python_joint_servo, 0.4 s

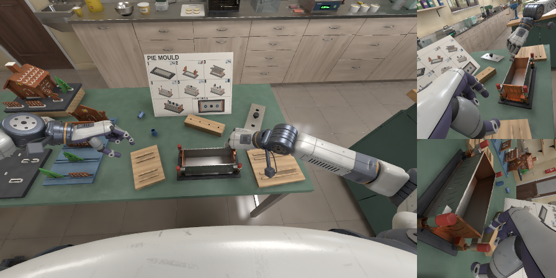R joints 35 56 -61 122 47 -42 -27, 472 -136 90, 47 -4 -88, 17 98 4, 38, tips 15 10 124, 15 83 125, 7 43 74, -10 40 64, -21 39 59. L joints 83 86 -103 113 143 -42 -55, 412 261 198, -13 -45 -88, -60 74 -29, 26, tips 15 -18 124, 15 -75 126, 7 -44 74, -10 -40 66, -22 -39 59. Torso joints 805. Base. Head -3 55. Camera 122 -4 646, 57 -3 -82, -5 -100 0
right.servo_j([0.607, 0.976, -1.059, 2.127, 0.812, -0.735, -0.463])
right.gripper.move(0.038)
right.move_thumb(0.015, 0.010, 0.124)
right.move_index(0.015, 0.083, 0.125)
right.move_middle(0.007, 0.043, 0.074)
right.move_ring(-0.010, 0.040, 0.064)
right.move_little(-0.021, 0.039, 0.059)
left.servo_j([1.457, 1.504, -1.806, 1.980, 2.501, -0.726, -0.964])
left.gripper.move(0.026)
left.move_thumb(0.015, -0.018, 0.124)
left.move_index(0.015, -0.075, 0.126)
left.move_middle(0.007, -0.044, 0.074)
left.move_ring(-0.010, -0.040, 0.066)
left.move_little(-0.022, -0.039, 0.059)
torso.move(0.805)
base.move(0.000, 0.000, 0.000)
head.move(-0.051, 0.961)

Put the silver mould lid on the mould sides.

right.servo_j([0.683, 1.004, -1.046, 2.117, 0.944, -0.756, -0.528])
right.move_thumb(0.015, 0.011, 0.124)
right.move_index(0.015, 0.082, 0.125)
right.move_ring(-0.010, 0.040, 0.065)
left.servo_j([1.457, 1.502, -1.806, 1.979, 2.500, -0.725, -0.963])
left.gripper.move(0.027)
left.move_thumb(0.015, -0.018, 0.125)
left.move_index(0.015, -0.076, 0.125)
left.move_ring(-0.010, -0.040, 0.065)
left.move_little(-0.022, -0.039, 0.060)
head.move(-0.052, 0.961)
